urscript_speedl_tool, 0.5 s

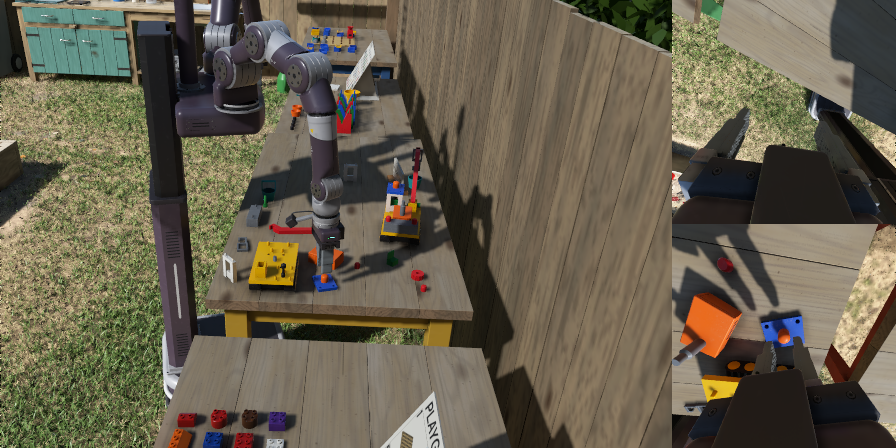R 2 817 1338, 0 100 0, 30 0 -95, 27. L -290 607 2317, 0 100 0, 26 0 -97, 94. Base. Camera 1677, 2 46 89, 100 -4 0

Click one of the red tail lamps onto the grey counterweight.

speedl(in_tool([0.001, -0.002, -0.059, 0.00, 0.00, 0.00]), a=5) # right
rq_move(182) # right
speedl(in_tool([0.000, 0.000, 0.000, 0.00, 0.00, 0.00]), a=5) # left
rq_move(0) # left
set_base([0.000, 0.000, 0.000])
